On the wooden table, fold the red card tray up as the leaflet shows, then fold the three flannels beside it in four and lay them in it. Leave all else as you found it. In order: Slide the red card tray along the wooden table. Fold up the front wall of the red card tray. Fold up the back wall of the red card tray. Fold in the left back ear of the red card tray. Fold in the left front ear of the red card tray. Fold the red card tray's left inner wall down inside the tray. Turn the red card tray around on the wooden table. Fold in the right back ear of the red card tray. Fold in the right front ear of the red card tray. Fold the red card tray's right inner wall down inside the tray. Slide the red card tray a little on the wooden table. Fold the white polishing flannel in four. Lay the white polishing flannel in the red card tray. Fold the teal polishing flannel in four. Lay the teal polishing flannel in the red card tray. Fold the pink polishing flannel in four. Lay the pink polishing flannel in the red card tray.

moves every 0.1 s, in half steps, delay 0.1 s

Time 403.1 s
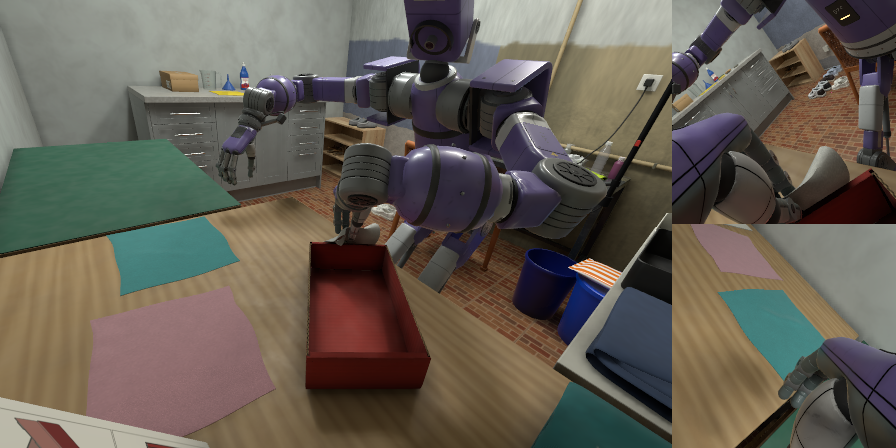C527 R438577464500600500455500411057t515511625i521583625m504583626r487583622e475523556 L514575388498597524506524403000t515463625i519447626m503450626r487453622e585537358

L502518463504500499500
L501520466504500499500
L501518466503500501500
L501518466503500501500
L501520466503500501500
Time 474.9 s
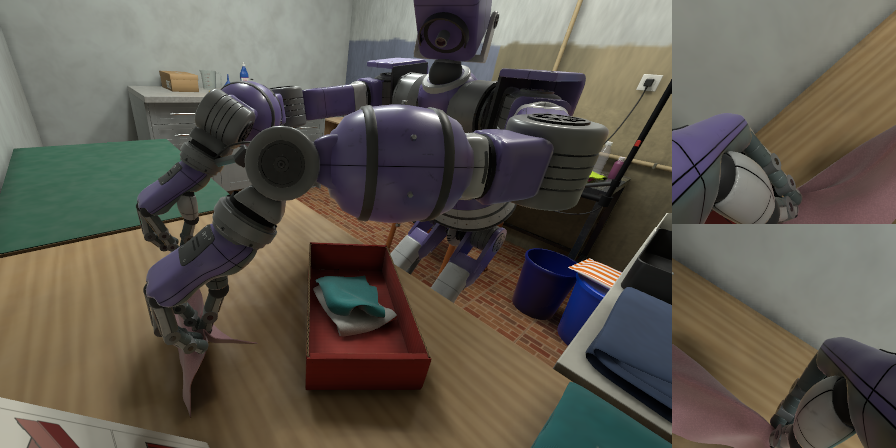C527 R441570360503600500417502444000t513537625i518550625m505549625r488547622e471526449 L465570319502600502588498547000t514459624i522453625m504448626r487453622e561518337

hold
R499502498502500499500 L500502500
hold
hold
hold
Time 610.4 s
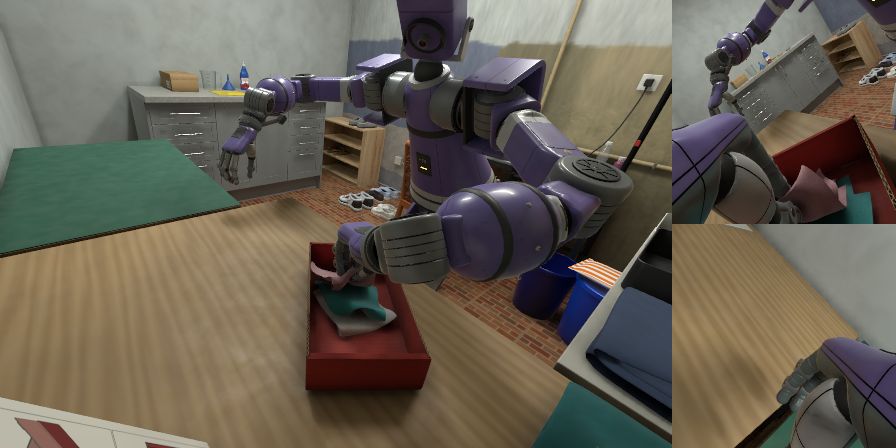C527 R439578465500600500455500411047t515516624i521577626m503578625r487578622e473523557 L515581364489594531532533411000t514465625i517450625m503451626r487453622e590535355

L503510479
L501510480e487496499
L502512482
L502512482500498500500
L504512483
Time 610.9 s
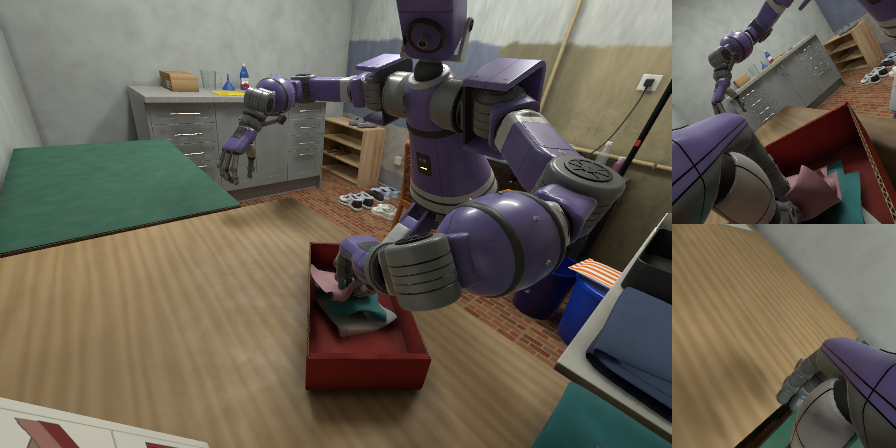C527 R439578465500600500455500411047t515516624i521577626m503578625r487578622e473523557 L516584358488594532532534412000t514465625i517450625m503451626r487453622e588535355

L504510483
L502510482
L502510482499498498500
L502506489
L501502497
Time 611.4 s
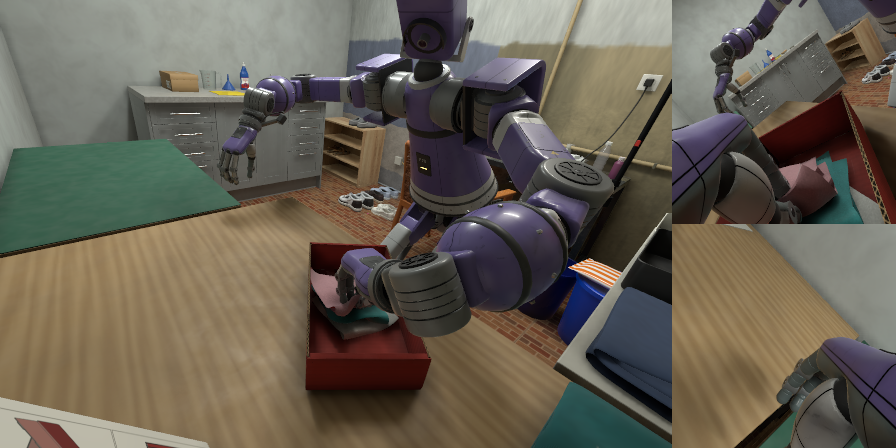C527 R439578465500600500455500411047t515516624i521577626m503578625r487578622e473523557 L517587353488594532534534412000t514465625i517450625m503451626r487453622e585537356

hold
hold
L502504499501502502500
L505506497501504502500
L507508496500504500500
L508508495499504498500
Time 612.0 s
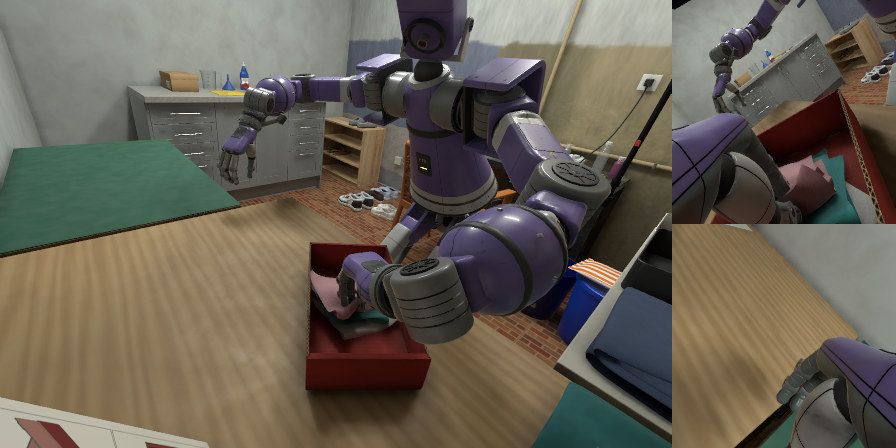C527 R439578465500600500455500411047t515516624i521577626m503578625r487578622e473523557 L517588353488594532532535412000t514465625i517450625m503451626r487453622e584537356

L508506497500506500500
L508506497
L505504497500502500500
hold
hold
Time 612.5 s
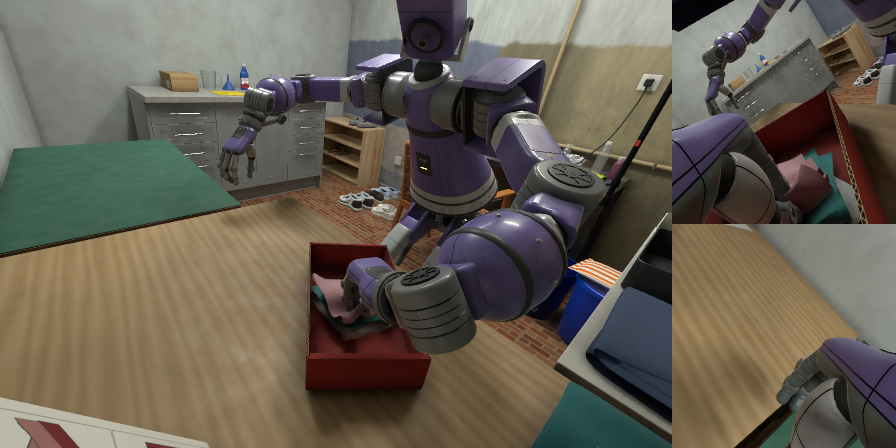C527 R439578465500600500455500411047t515516624i521577626m504578625r487578622e473523557 L519589352489594533529535411000t514465625i517450625m503451626r487453622e583538356

hold
Lt502480493i503512496m501503498r500497500
L502500499t501497498i504497501m501489501r499485502
L501498497t500516499i502473502m500473501r499470501
L501498497t500523499i500471501m501470500r499470501
L501498497t500524500i500471498m501479499r501481499
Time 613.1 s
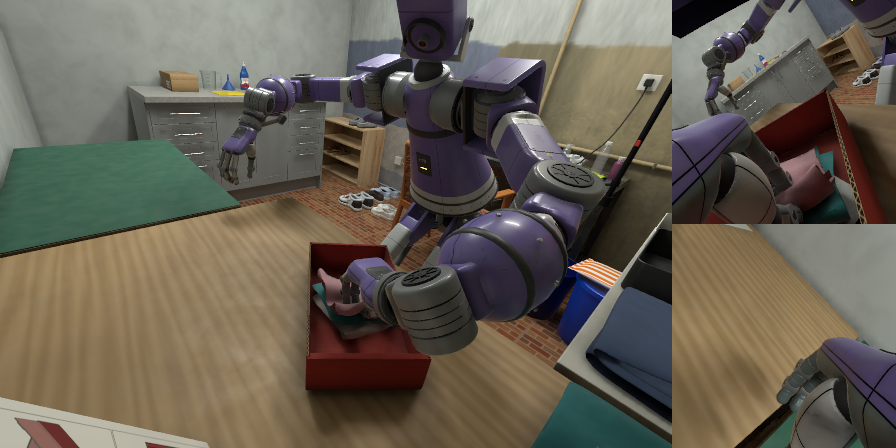C527 R439578465500600500455500411047t515516624i521577626m503578625r487578622e473523557 L519589351489594533529535411019t515471624i521438628m503434627r486433624e583538356

L501498497t500513500m501489499r501490498
L501498497i500494499
L501498497
L501498497
L501500497
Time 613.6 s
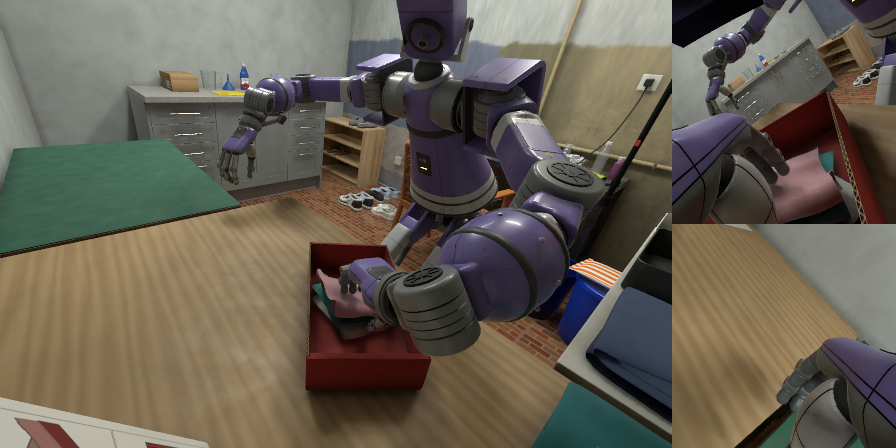C527 R439578465500600500455500411047t515516624i521577626m504578625r487578622e473523557 L520589350489594533529534411056t515489624i521418625m504417626r487418622e583537356

L501500497
L501498497
L501498497
L501498497
L501498497
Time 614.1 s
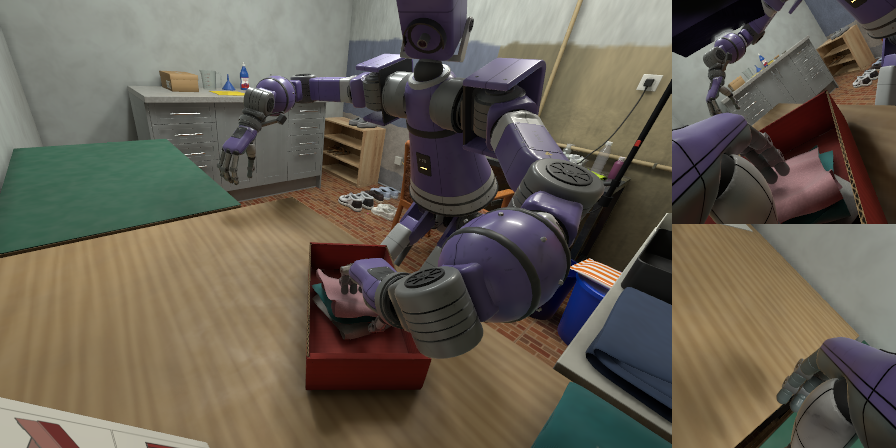C527 R439578465500600500455500411047t515516624i521577626m503578625r487578622e473523557 L520588350489594533529535411056t515489624i521418625m504417626r487418622e582537356

L501498497
L501500497
L501498497
L501492497497500499500
L502486499496500498500
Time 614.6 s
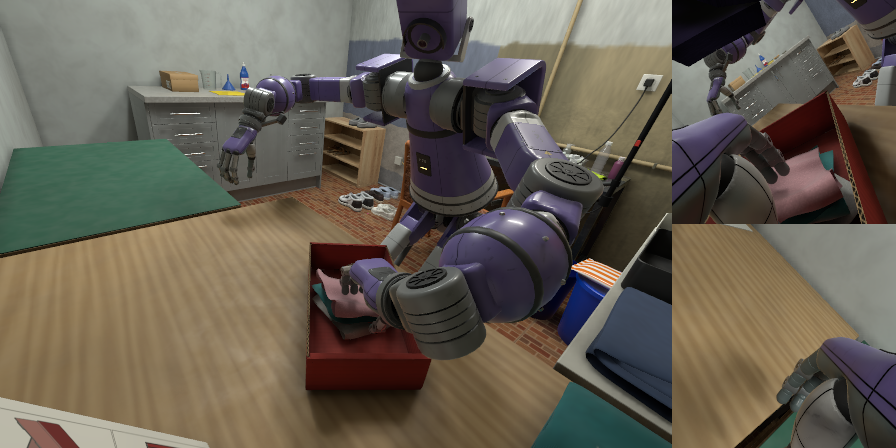C527 R439578465500600500455500411047t515516624i521577626m504578625r487578622e473523557 L520587349489594532529534411056t515489624i521418625m504417626r487418622e582537356

L502484499496500498500
L501482497496500498500
L501482497496500498500
L499482498494500499500
L497476502492498498500
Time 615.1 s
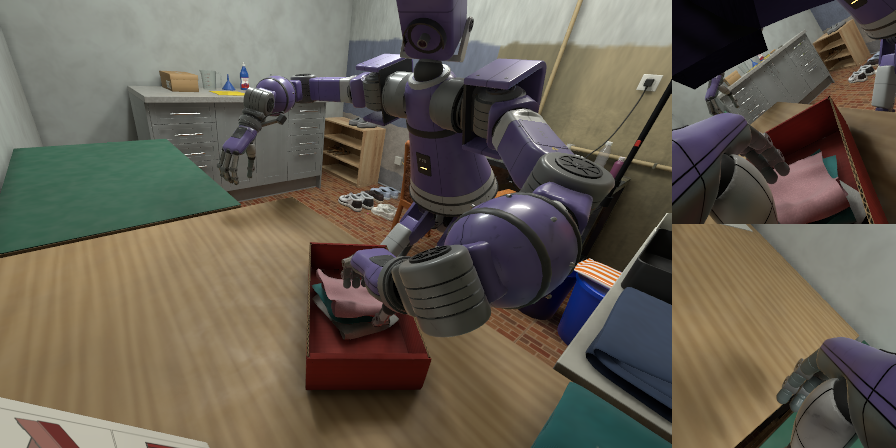C527 R439578465500600500455500411047t515516624i521577626m503578625r487578622e473523557 L520583348491595528530530409056t515489624i521418625m504417626r487418622e584534355

L494466506491494497500
L493460507491492497500e519474492
L490464507491494497500
L493478504494496499500
hold
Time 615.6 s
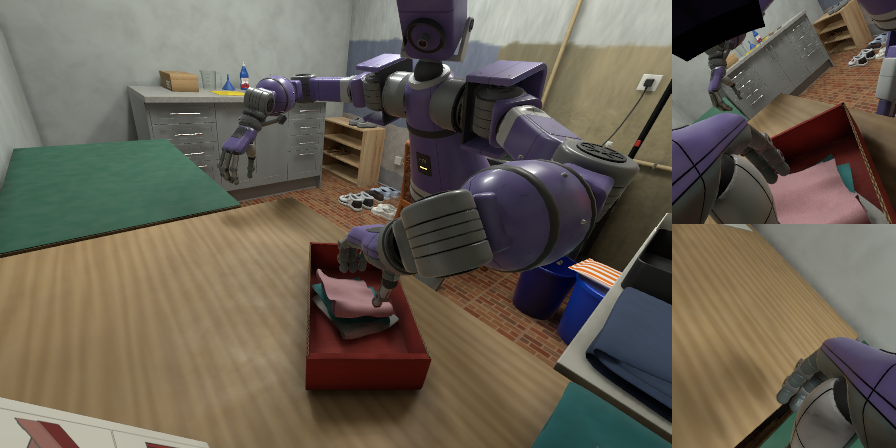C527 R439578465500600500455500411047t515516624i521577626m504578625r487578622e473523557 L518574349492598519535521409056t515489624i521418625m504417626r487418622e588529354

hold
hold
L500500500
R503496501t500494500i500506500m500505500r500506500 L498488508497494499500t500505500i500495500m500495500r500494500
R507490503t500489500i500512500m500511500r500511500 L496466519492484495500t500510500i500489500m500490500r500489500
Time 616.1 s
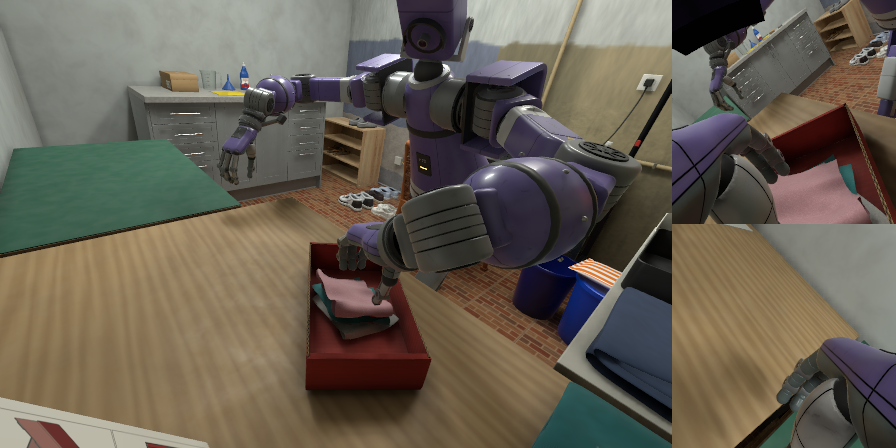C527 R439578465500600500455500411047t515516624i521577626m503578625r487578622e473523557 L518574350492598519536521409056t515489624i521418625m504417626r487418622e589529354

R509486503500502500500t500484500i500516500m501516500r500516500 L497452528488476493500t500515500i500485500m500485500r500485500
R509484503t500482500i500517500m501518500r500517500 L495448532488472493500t500517499i500483499m500483499r500483500
R509484503500502500500t500482499i500514500m500518500r500518500 L493456540490472495500t500514499i500487499m500486500r501489500
R509486503500502500500t500487498i500509499m500513500 L488476555495472496500i500492499r501492500
R509486503500502500500i500507499 L487486568499470498500r500496500
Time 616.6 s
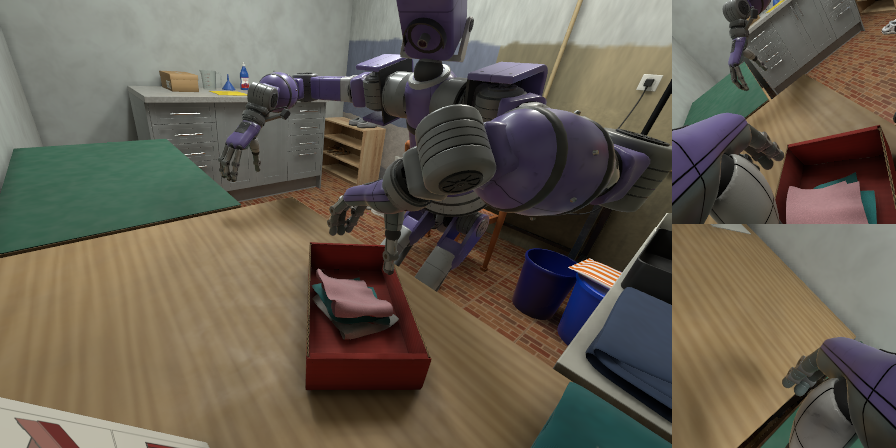C527 R441574466500600500453500411095t515492624i521601626m504602626r487603622e474522559 L516562359495600507558509419096t515510623i521395625m504396625r487397622e599524354

R509486503500502500500 L487490568499470498500t500501500e528488503
R509484503500502500500 L486488571499468498500e518484502
R509484503500502500500 L485488569501470497500e513488501
R509484503500502500500 L485488569501470497500
R509486503500502500500 L485488569498470497500
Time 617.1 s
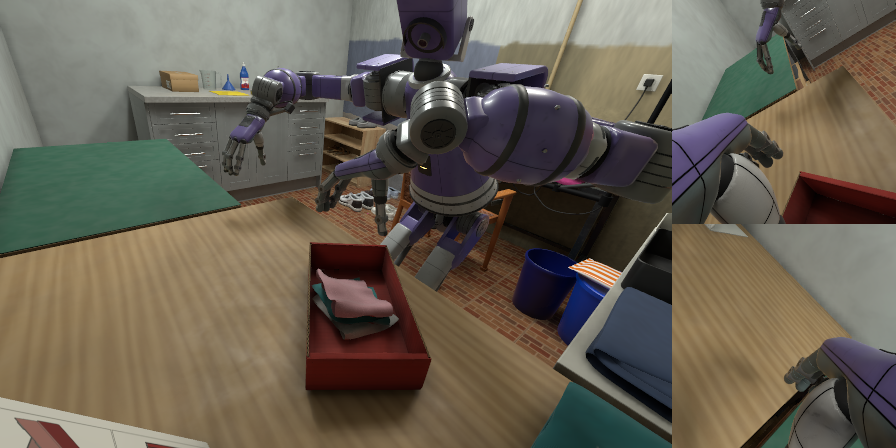C527 R444570467500600500452500412096t515488623i521605625m504606625r487606622e476520560 L513559378496600504579506438096t515512623i521394624m504394626r487393622e605520354

R509486503 L486488571498468497500
R509484503500502500500 L485490569499468498500
R509484503500502500500 L485490569499470498500
R509486503500502500500 L485488569499470496500
R509486503 L484488570499468496500e437484495
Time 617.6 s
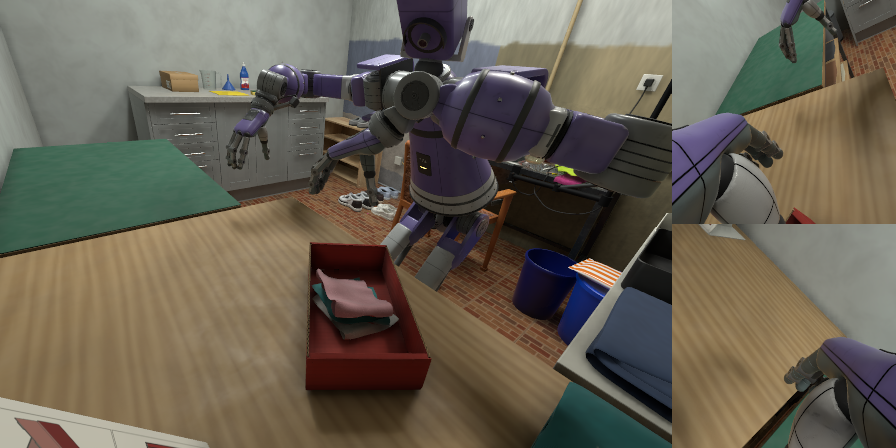C527 R446565468500600500450500413096t515488623i521605625m504606625r487606622e477519562 L509556397498600501593502464096t515512623i521394624m504394626r487394622e599519353

R508484505500502500500 L485488569499468498500
R508488505 L490490554499476498500
L495496525
R502498499 L498500504500498500500
hold
